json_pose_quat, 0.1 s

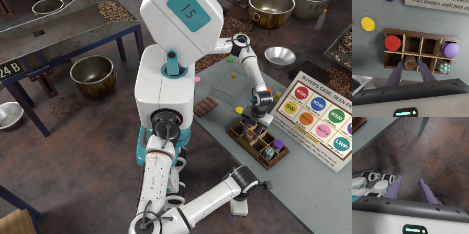R 291 -400 178, 0 0 -100, 0 -100 0, 57. L 434 14 72, 0 0 -100, 82 -57 0, 53. Base. Camera 137 -712 1109, -6 62 -78, 100 6 -3
{"right": {"position": [0.291, -0.400, 0.178], "rotation": [0.001, -1.000, 0.001, 0.002], "gripper": 0.057}, "left": {"position": [0.434, 0.014, 0.072], "rotation": [0.002, -0.885, -0.465, -0.001], "gripper": 0.053}, "base": [0.000, 0.000, 0.000]}

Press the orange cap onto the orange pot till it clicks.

{"left": {"position": [0.434, 0.014, 0.077]}}
